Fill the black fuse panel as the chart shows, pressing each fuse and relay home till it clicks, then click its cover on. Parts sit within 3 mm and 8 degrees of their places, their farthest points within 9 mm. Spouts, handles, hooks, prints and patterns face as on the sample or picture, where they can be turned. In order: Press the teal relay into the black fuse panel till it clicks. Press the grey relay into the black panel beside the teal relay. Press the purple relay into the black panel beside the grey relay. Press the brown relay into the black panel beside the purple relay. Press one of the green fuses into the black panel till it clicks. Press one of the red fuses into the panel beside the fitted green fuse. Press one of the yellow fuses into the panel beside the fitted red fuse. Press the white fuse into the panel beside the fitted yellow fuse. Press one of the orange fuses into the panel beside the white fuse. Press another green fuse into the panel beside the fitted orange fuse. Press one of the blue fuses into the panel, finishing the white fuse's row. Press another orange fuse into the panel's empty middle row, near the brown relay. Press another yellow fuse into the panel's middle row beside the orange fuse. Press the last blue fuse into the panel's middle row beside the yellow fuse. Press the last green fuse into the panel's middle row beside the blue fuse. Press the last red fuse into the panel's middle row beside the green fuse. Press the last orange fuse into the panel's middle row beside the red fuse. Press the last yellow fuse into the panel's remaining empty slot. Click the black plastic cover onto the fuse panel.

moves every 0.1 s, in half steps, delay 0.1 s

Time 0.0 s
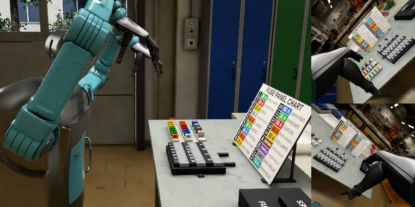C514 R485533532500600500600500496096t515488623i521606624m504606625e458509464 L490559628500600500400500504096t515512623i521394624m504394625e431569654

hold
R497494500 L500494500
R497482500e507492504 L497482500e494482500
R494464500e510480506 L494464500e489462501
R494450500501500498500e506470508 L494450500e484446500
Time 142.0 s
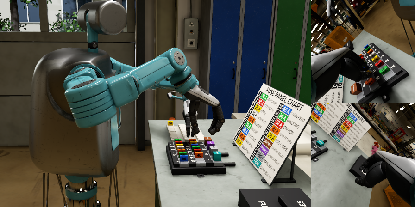C514 R535578491500600500600500506027t515526624i521568626m504568625e464544435 L534615595501599489493511599014t515467625i521438626m504438625e492574677

L483502606497502500500e434484559
L483502606
L481502608499500502500
L481502608499500502500
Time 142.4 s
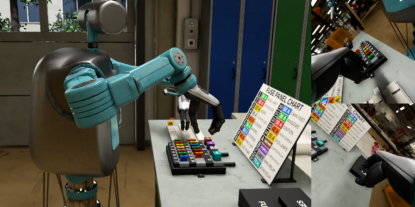C514 R535577491500600500600500506027t515526624i521568626m504568625e464545435 L531615617502599487494513599015t515468625i521438626m504438625e477571690

L483502606497500500500
L481502608
L481502608499500502500
L481502608499500502500
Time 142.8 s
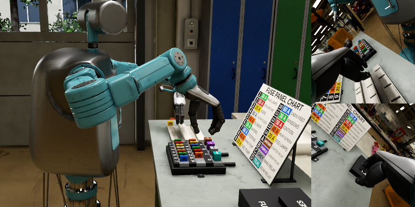C514 R535578491500600500600500506027t515526624i521568626m504568625e464545435 L527615640502599485494515599015t515468625i521438626m504438625e464566697

L483502606
L481504605497500500500
L481510605
L482524601
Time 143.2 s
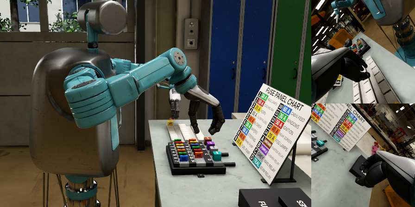C514 R535578491500600500600500506027t515526624i521568626m504568625e464545435 L523616662501598483494517598015t515468625i521438626m504438625e456562701

L485536592
L488538569e501502498
L492530546
L497518521
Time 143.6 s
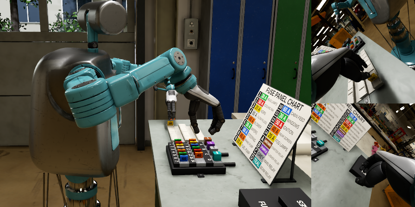C514 R535577491500600500600500506027t515526624i521568626m504568625e464545435 L520622679501598483494518598015t515468625i521438626m504438625e454562701

hold
hold
hold
L500512500
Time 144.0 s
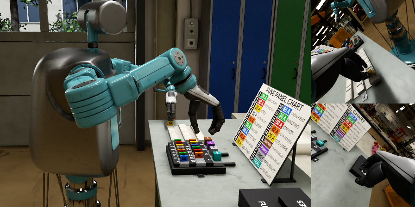C514 R535578491500600500600500506027t515526624i521568626m504568625e464545435 L519624681501599483494517598015t515468625i521438626m504438625e455563701

L500524500t500496500i500504500m501503500
L500528500t500494500i500506500m501505500
L500520500t500494500i500507500m500505500
Lt500494500i500507500m500505500
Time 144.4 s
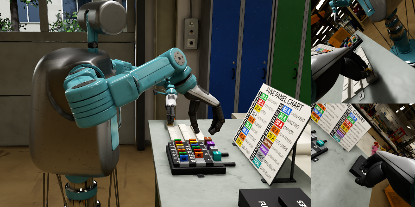C514 R535578491500600500600500506027t515526624i521568626m504568625e464545435 L519628681501599483494517598008t515465625i521442626m504442626e455564700

Lt500496498i500504498m500501499
Lt501490496i499507496m500503498
L502504501t502483493i499510495m500504497
Lt502482494i499511496m500505498
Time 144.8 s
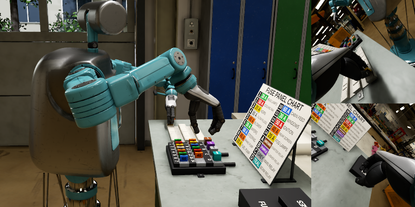C514 R535578491500600500600500506027t515526624i521568626m504568625e464545435 L519629681501599483494517598005t515463624i521444625m504443625e456565700

L500498500i499512496
L500492500t502484494
L500482500
L500456500
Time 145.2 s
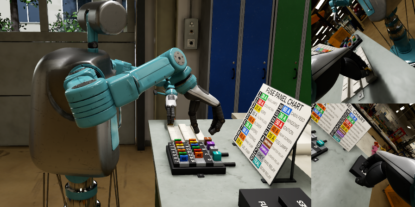C514 R535578491500600500600500506027t515526624i521568626m504568625e464545435 L519628681501599483494517598004t515463624i522444626m504443625e456565700

L500434494
L503426471
L510436443
L515460418
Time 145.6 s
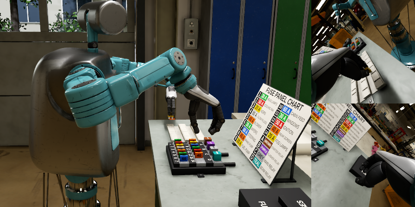C514 R535577491500600500600500506027t515526624i521568626m504568625e464544435 L520615677501599483494517598004t515463624i522444626m504443625e453560702

L518486402502500501500
L519500392
L519500392e528510492
L519500392501500498500
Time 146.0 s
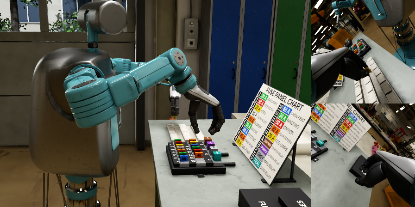C514 R535578491500600500600500506027t515526624i521568626m504568625e464544435 L524612656501599485494515599004t515463624i522444626m504443625e456561701

L517500394
L516500392
L517500394500500500500
L519500392503500500500
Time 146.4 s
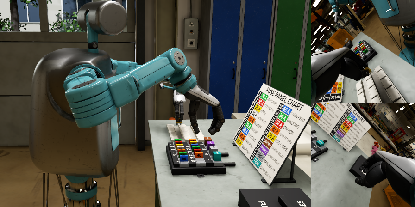C514 R535578491500600500600500506027t515526624i521568626m504568625e464545435 L527612634501599486494514599004t515463624i522444626m504443625e464565698

L519500392
L519500392
L517498394500500500500e567514452
L517498394e567510447
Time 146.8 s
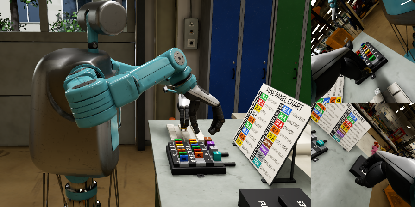C514 R535578491500600500600500506027t515526624i521568626m504568625e464545435 L532612609500599487494513599004t515463624i522444626m504443625e481571687

L517500394501500498500e568510439
L519500392501500498500
L517500394503500500500
L517500394
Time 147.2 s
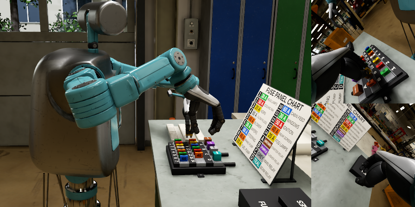C514 R535578491500600500600500506027t515526624i521568626m504568625e464545435 L535612589500599489494511599004t515463624i522444626m504443625e492573677

L517500394
L517500394501500498500
L517500394e544492409
L517506397501498498500
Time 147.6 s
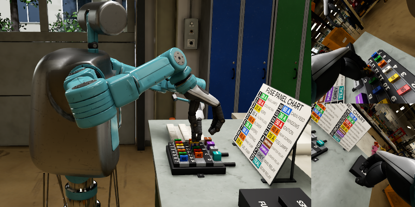C514 R535578491500600500600500506027t515526624i521568626m504568625e464545435 L539612567500600490494510599004t515463624i522444626m504443625e504574659

L515518408
L508532444500500500500
L504538480500500500500
L501526498
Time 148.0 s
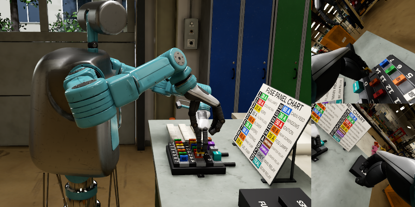C514 R535578491500600500600500506027t515526624i521568626m504568625e464544435 L541616551500600491494509599004t515463624i522444626m504443625e509574643

hold
hold
hold
hold
L500508500t503478490i498516492m501508496
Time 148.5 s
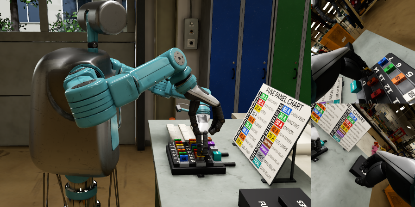C514 R535578491500600500600500506027t515526624i521568626m504568625e464544435 L541619551500600491494509599004t515463624i522444626m504443625e509576642

L500516500t503476490i498518492
L498522499
L500524500
L500532503
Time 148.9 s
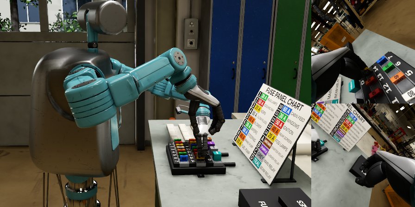C514 R535578491500600500600500506027t515526624i521568626m504568625e464544435 L541621551501600491494509599004t514463624i520445625m505444625e508577642

L499538504
L500536506t504475489i500517492
hold
hold
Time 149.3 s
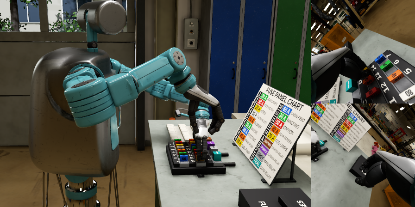C514 R535577491500600500600500506027t515526624i521568626m504568625e464544435 L541623551501600490494510599003t514462624i519445625m505444624e507579642

hold
R514508493 L502516501t502487496i501509497m500504499
R527514487 L501506498t500500501i501500500m500501500
R541522477 L501502498t500501500i500499500m500499500
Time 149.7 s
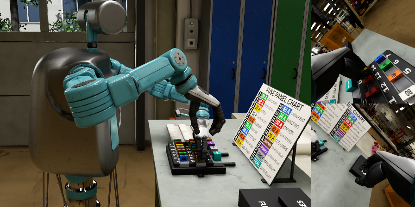C514 R537579490500600500600500506027t515526624i521568626m504568625e465545435 L541623551501600491494509599005t514464624i519444625m505444625e508579642

R547528472 L501502498t500501500i499498500m500498500
R553530469 L501498498t500501499i499498500m500497500
R556532469 L500494497t500502499i499497500m500497500
R557534467 L500488497i500498500m500499500
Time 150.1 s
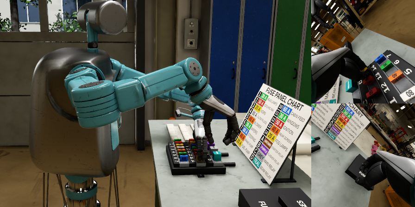C514 R548585484499600500600501506027t515526624i521568626m504568625e468545436 L541623551500600491494509599011t514467624i518442625m505441625e508578642

R557534467 L500480500
R554534467 L500470500
R556534469e529496509 L499464504t500502500i500496500m500497500
R557534467 L496458523t501508500i501490500m500491500e504474527
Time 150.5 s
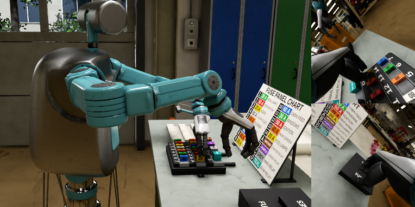C514 R558591478499600500600501506027t515526624i521568626m504568625e472546437 L541618551501600491494509599012t514467623i518440625m505440625e508577642

R557530467 L494456550t501510501i502489500m500489501
R554532470 L489464580t501508501i502492500
R556534469 L486478599m500496500
R557536470 L485488610
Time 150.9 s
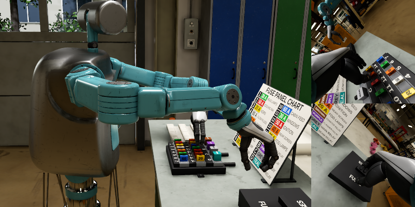C514 R570598471499600500600501506027t515526624i521568626m504568625e479545440 L539610563501600491494509599033t515477624i520429625m505430625e507572651

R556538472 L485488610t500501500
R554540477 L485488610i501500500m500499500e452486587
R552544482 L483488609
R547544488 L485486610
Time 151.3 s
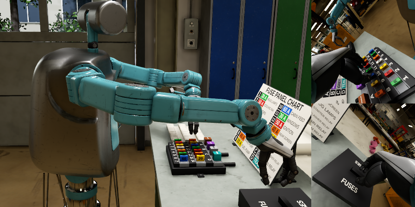C514 R583608465499600500600501506027t515526624i521568626m504568625e490549446 L536607589501600491494509599035t515478624i521429625m505428625e495570675

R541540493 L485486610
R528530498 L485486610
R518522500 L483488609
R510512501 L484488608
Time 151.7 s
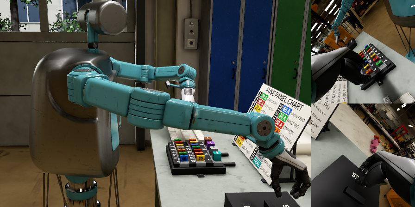C514 R590614464499600500600500506027t515526624i521568626m504568625e495552451 L533605609501600491494509599035t515478624i521429625m505428625e485568685

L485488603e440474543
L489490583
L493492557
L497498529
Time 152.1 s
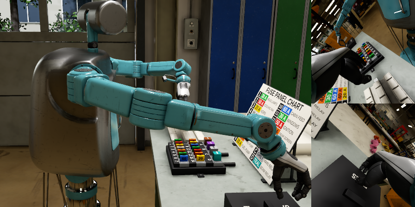C514 R590615464500600500600500506027t515526624i521568626m504568625e497552452 L530602629501600491494509599035t515478624i521429625m505428625e473564694

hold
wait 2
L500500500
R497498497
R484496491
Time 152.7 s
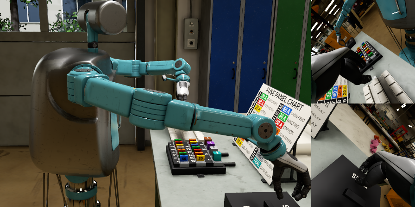C514 R590615464500600500600500506027t515526624i521568626m504568625e497552452 L529602631500600491494509599035t515478624i521429625m505428625e471563695

R466496484
R451498477
R446502474
R453506478500500500500
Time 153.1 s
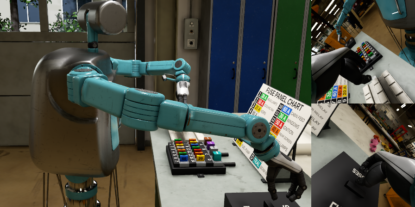C514 R584614461500600500600500506027t515526624i521568626m504568625e491551447 L529602631500600491494509599035t515478624i521429625m505428625e471563695

R466510484t500504500i500497500m500498500
R482514493t500506500i500494500m500496500
R494516498m500496500
R500520500t500505500i500494500m500495500
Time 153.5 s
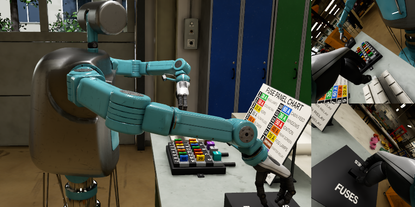C514 R577617458500600500600500506020t515530624i521564626m504566625e484552442 L529602631500600491494509599035t515478624i521429625m505428625e471563695

R500524500t500504500i500494500m500496500
R500520500t500504500i500499500m500495500
R500512500t500499500m500495500
Rt500502499i500496499m500501500
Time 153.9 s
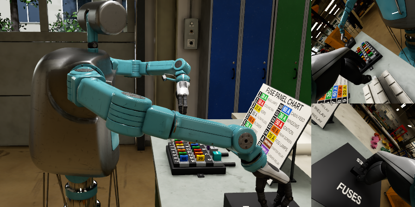C514 R577620458500600500600500506013t515533625i521561626m504561625e484553443 L529602631501600491494509599035t515478624i521429625m505428625e471563695

Rt501507498i500493498m500500499
Rt501513497i500491498m500499499
Rt502514496i499491497m500497499
hold
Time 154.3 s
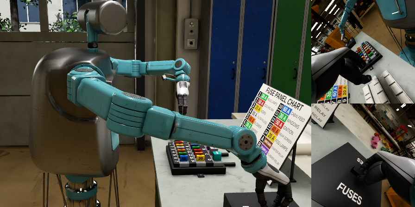C514 R577621458500600500600500506012t515533625i522559626m504561625e484553443 L529602631501600491494509599035t515478624i521429625m505428625e471563695

R500500500i499490497
R500496500
R497486500
R489462504
R472440508
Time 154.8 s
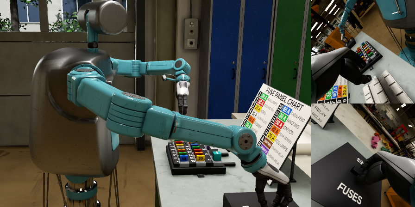C514 R576620458500600500600500506012t515534624i521560626m504561625e484553442 L530602631500600491494509599035t515478624i521429625m505428625e471563695

R443434514
R420440523
R414448545
R422456567
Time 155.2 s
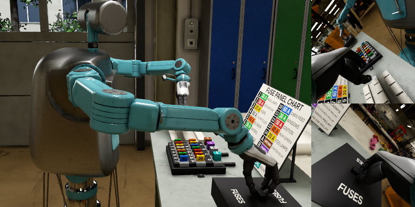C514 R564606462501600500600499506012t515534624i521560626m504561625e469550436 L529602631500600491494509599035t515478624i521429625m505428625e471563695

R440470588
R460480602
R476490614e544488514
R488496616e563480522
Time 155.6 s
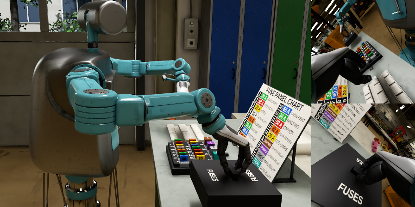C514 R553601478501600500600499506012t515534624i521560626m504561625e468549435 L529602631500600491494509599035t515478624i521429625m505428625e471563695

R493498615e572482530
R493498615
R495498617
R495500617
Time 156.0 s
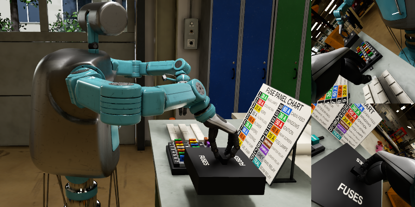C514 R551600502500600500600500506012t515534624i521560626m504561625e482546441 L530602631500600491494509599035t515478624i521429625m505428625e471564695

R495500617
R495500617
R495498614m500496498
R495498614
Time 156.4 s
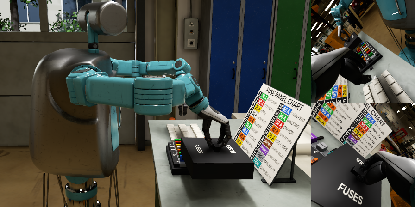C514 R549600526500600500600500506012t515534624i521560626m504561625e500544456 L530602631500600491494509599035t515478624i521429625m505428625e471564695

R496498615e565490600
R495500617e556490603
R495500614
R494500608
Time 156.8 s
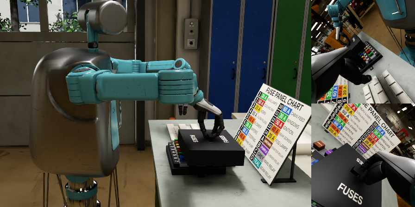C514 R549600551500600500600500506011t515534624i521560626m504561625e514542476 L530602631501600491494509599035t515478624i521429625m505428625e471563695

R496498588
R496498563
R498498530
hold
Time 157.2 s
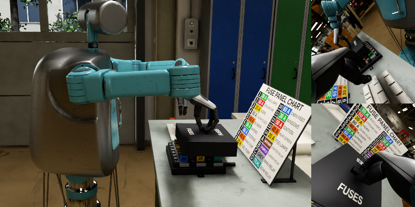C514 R547600570500600500600500506011t515534624i521560626m504561625e520543496 L529602631500600491494509599035t515478624i521429625m505428625e471563695

R500500500
hold
hold
hold
